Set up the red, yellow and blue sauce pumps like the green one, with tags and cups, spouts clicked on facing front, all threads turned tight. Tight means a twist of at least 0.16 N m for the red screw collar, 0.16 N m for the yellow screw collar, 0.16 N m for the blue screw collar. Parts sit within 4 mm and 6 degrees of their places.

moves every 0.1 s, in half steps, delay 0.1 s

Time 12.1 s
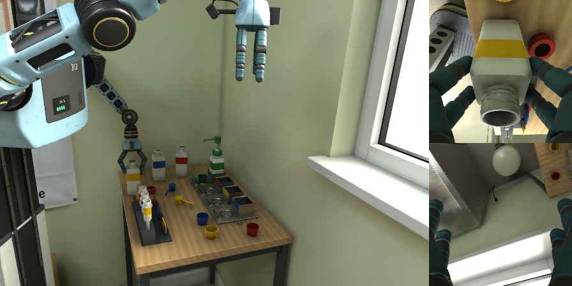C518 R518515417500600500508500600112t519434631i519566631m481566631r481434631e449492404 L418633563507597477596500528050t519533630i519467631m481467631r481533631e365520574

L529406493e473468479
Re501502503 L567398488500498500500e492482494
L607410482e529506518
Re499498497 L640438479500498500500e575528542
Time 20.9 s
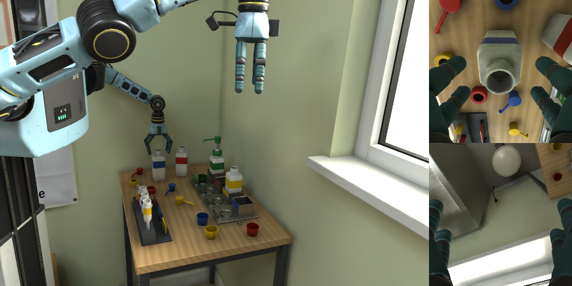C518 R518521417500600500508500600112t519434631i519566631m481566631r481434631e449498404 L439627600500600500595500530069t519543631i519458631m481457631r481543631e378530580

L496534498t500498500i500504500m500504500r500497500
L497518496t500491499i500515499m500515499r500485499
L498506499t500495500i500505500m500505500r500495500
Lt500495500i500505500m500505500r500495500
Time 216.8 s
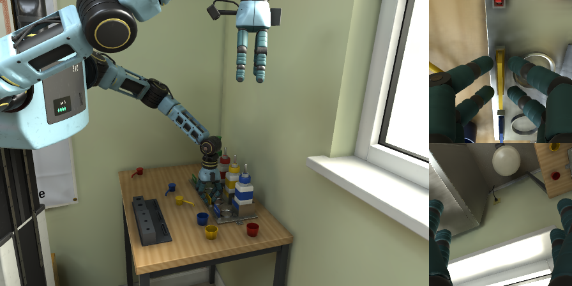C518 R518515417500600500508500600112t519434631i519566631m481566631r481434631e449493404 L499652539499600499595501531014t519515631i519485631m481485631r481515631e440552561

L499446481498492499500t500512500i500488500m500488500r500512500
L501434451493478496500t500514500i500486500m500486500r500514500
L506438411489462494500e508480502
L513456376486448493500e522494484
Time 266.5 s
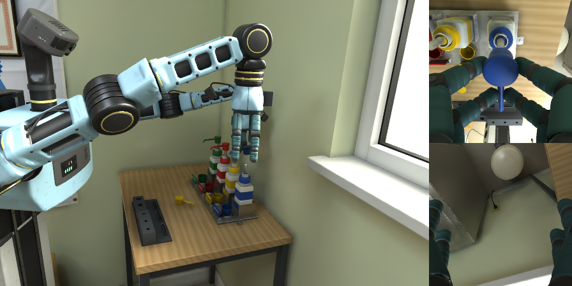C518 R518555417500600500508500600112t519434631i519566631m481566631r481434631e449532404 L529593523500600500534500406022t518519630i519481630m481491627r481510628e459561546

L496498495
hold
L495498497m500505498
L495498497
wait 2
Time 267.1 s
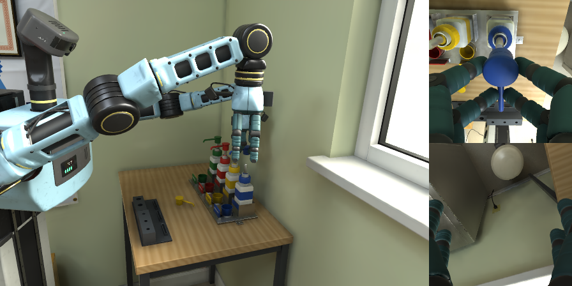C518 R518555417500600500508500600112t519434631i519566631m481566631r481434631e449532404 L528593523500600500534500406022t518519630i519481630m481491627r481510627e458561546

hold
L498520499500502500500
L497542501
L497558501502504501500
L497556501
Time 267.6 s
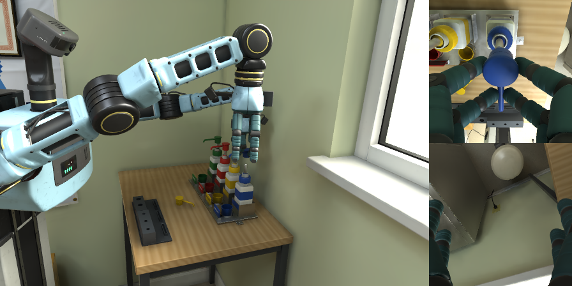C518 R518555417500600500508500600112t519434631i519566631m481566631r481434631e449532404 L528599523500600500533500406022t518519630i519481630m481491627r481510627e458563547

L497548501
L496536500
L496524500
hold
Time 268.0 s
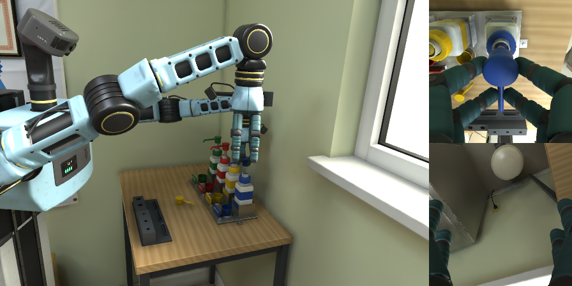C518 R518555417500600500508500600112t519434631i519566631m481566631r481434631e449532404 L528606523500600501532501405022t518519630i519481630m481491627r481510628e458566548

L496502498
hold
hold
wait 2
Lt500492498i500514495m500504499r500496499
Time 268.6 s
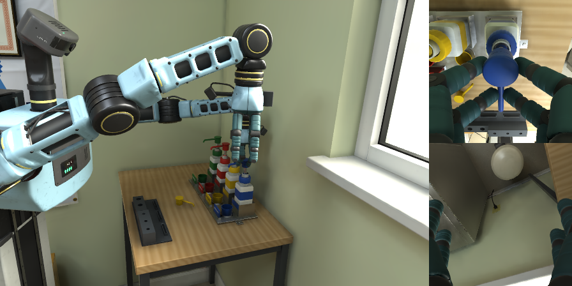C518 R518555417500600500508500600112t519434631i519566631m481566631r481434631e449532404 L528606523500600501532501405022t518519630i519481630m481491627r481510627e457566549

L496496498t500497499i500505498m500501499r500499499
Lt500501500i500499500m500499500r500501500
Lt500503500i500497500m500497500r500503500
Lt500505500i500495500m500495500r500505500
L496496498t500508500i500492500m500486502r500513502
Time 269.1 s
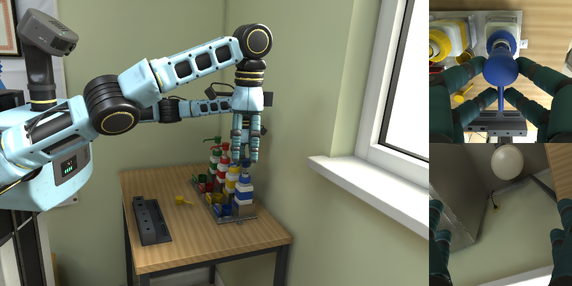C518 R518555417500600500508500600112t519434631i519566631m481566631r481434631e449532404 L528606523500600501532501405027t518522630i519479631m481489627r481512628e457566549

L496486498t500506501i500494500m500486503r500513503
L496474498t500503501m500488503r500511503
L496462498m500493502r500507502
L495460497498500499500t500496501i500504501m500502502r500497501
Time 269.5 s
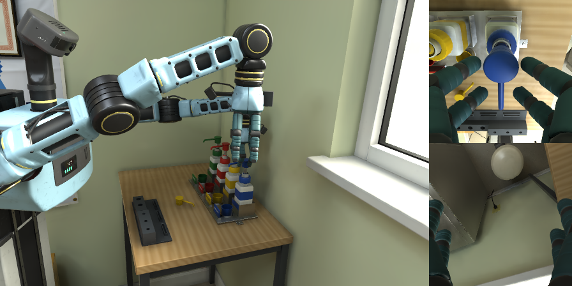C518 R518555417500600500508500600112t519434631i519566631m481566631r481434631e449532404 L528604523500600501532501405040t518528631i519472631m481476630r481525630e458565548

Lt500495500
Lt500495500m500504500
Lt500494500i500505500m500506500r500495500
Lt500495500i500506500m500506500r500495500
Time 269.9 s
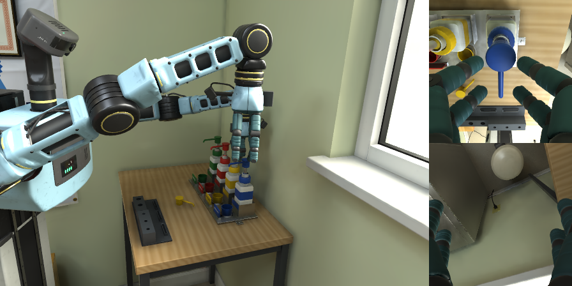C518 R518555417500600500508500600112t519434631i519566631m481566631r481434631e449532404 L528600523500600500532500405031t518523631i519476631m481478631r481521631e458564548

Lt500495500i500506500r500495500
Lt500495500i500506500m500505500r500495500
Lt500495500i500506500m500506500r500495500
Lt500495500i500506500m500506500r500495500
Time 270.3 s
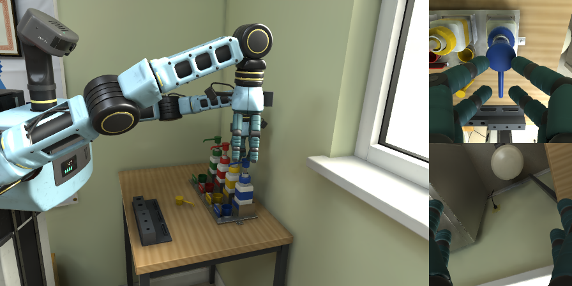C518 R518555417500600500508500600112t519434631i519566631m481566631r481434631e449532404 L528600523500600500532500405018t518517631i519483631m481484631r481516631e458564548

Lt500495500i500506500m500506500r500495500
Lt500495500i500506500m500506500r500495500
Lt500495500i500506500m500506500r500495500
L496500498t500495500i500506500m500506500r500495500
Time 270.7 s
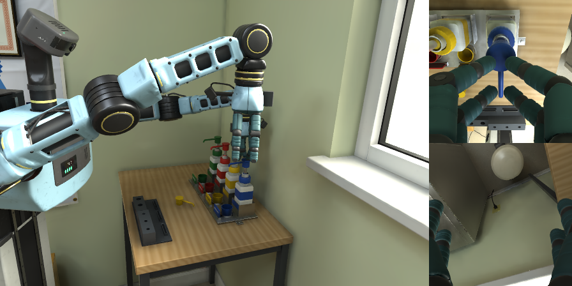C518 R518555417500600500508500600112t519434631i519566631m481566631r481434631e449532404 L528600523500600500532500405005t518511631i519489631m481491631r481510631e458564548

L496506498t500495500i500506500r500495500
L496514498t500495498i500507497m500507497r500493497
L498520499t500483491i500525485m500526484r500474485
L498526499t500471479i500540465m500542464r500459465
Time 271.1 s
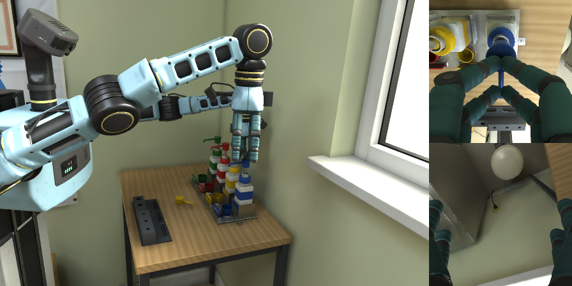C518 R518555417500600500508500600112t519434631i519566631m481566631r481434631e449532404 L528600523500600500532500405000t518507631i519494631m481494632r481507631e457564549

L498532499t500464470i500546449m500547447r500453448
L498536499
Li500545451
L502534501t500466472r500454449
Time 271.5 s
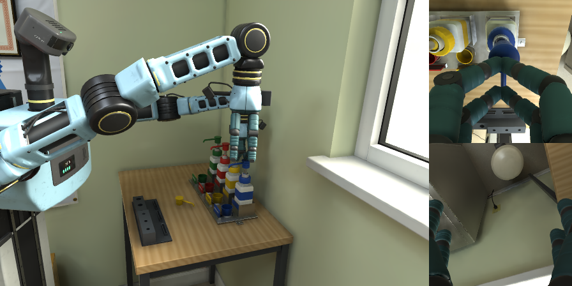C518 R517555416500600500508500600112t519434631i519566631m481566631r481434631e449533404 L527601523502600500532500405000t518505629i519496629m481496631r481505630e457565549

hold
hold
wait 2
L502508501
L496484500499496506500t500467473i500545452m500545449r500454450
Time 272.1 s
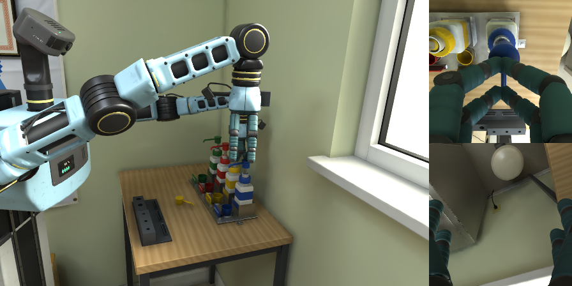C518 R516555416500600500508500600112t519434631i519566631m481566631r481434631e449533404 L527601523503600501533500405000t518505629i519496629m481496631r481505630e457565549

L470464498499466506500t500478483i500535470m500536467r500464468
L433450494498432504500t500503497i500504494m500506492r500494493e470480545
L390462494499396502500t500523501i500477501m500477500r500521500e448490574
Re500500500 L363492498500376500500t500524502i500474502m500474501r500525501e429504587
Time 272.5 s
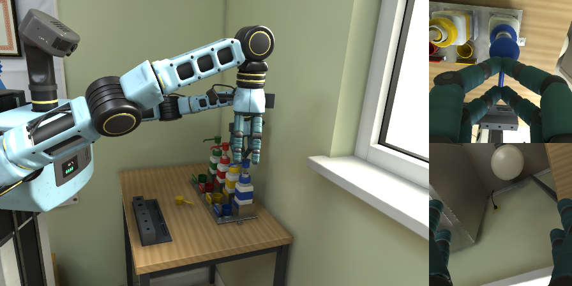C518 R519556417499600500508500600112t519434631i519566631m481566631r481434631e449532403 L523597523501600500552500415000t518508628i519496628m481495629r481506629e453563555

L358532504499364502500e418520588
L366562513498360504500r500513501
L378590522496360503500i500494500
L388612529498362504500
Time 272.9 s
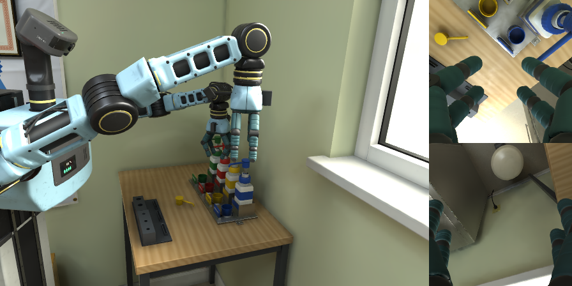C518 R517555417500600500508500600112t519434631i519566631m481566631r481434631e449532404 L501601524501600501596499473042t518530631i519472631m481471631r481529631e439566569

L397628536498366504500
L408640542499372502500
L417646547499378502500
L424646546499384502500
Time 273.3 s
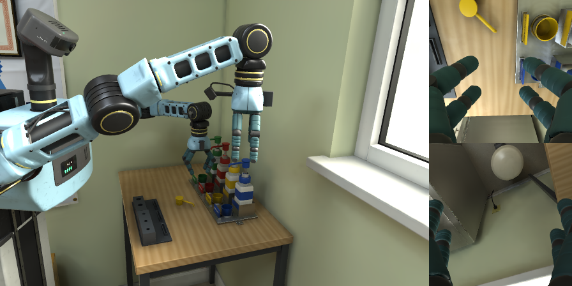C518 R517555417500600500508500600112t519434631i519566631m481566631r481434631e449532404 L485622530501600500589499546044t518530631i519470631m481470631r481530631e423569578

L433630542499398502500
L446606535500414500500
L464566522500444500500
L479534509
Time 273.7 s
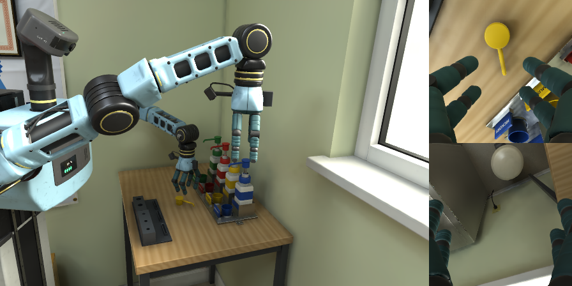C518 R518555417500600500508500600112t519434631i519566631m481566631r481434631e449532404 L475643537500600500550500586044t518530631i519470631m481470631r481530631e414570580

L492510503
hold
hold
hold
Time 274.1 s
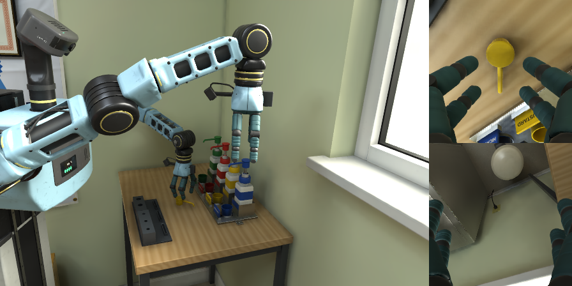C518 R518555417500600500508500600112t519434631i519566631m481566631r481434631e449532404 L474646538500600500543500590044t518530631i519470631m481470631r481530631e414570581

hold
hold
L500498500
hold
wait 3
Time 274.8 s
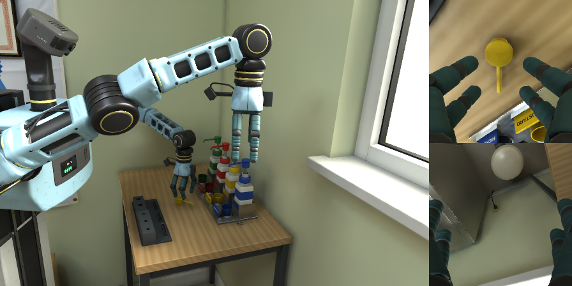C518 R518555417500600500508500600112t519434631i519566631m481566631r481434631e449532404 L474646538500600500543500590044t518530631i519470631m481470631r481530631e414570581

L496518498
L496536495
L496550495
L496548495t500495500i500506500m500506500r500494500
L496534498t500497500i500506499m500506499r500494499
